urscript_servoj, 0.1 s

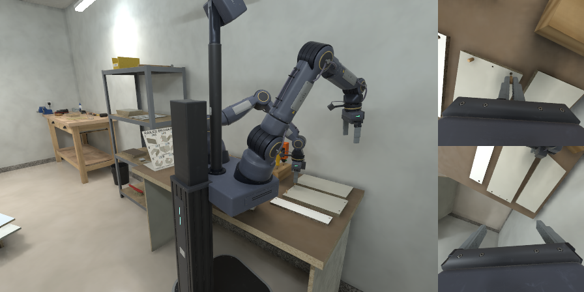R joints -2 19 -10 88 -19 64 43, 497 -329 355, 13 -3 -99, 70 71 7, 110. L joints -24 75 11 79 -43 45 2, 463 -89 59, 0 0 -100, 88 48 0, 6. Torso joints 585. Base. Camera -573 -764 597, 57 77 -27, 80 -59 -1
servoj([-0.0280, 0.3308, -0.1720, 1.5345, -0.3391, 1.1130, 0.7561]) # right
rq_move(0) # right
servoj([-0.4107, 1.3083, 0.2003, 1.3727, -0.7445, 0.7926, 0.0311]) # left
rq_move(241) # left
set_torso([0.585])
set_base([0.000, 0.000, 0.0000])

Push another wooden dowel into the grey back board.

servoj([-0.4081, 1.3298, 0.1892, 1.3723, -0.7529, 0.7691, 0.0372]) # left
rq_move(255) # left
set_base([0.000, 0.000, -0.0002])
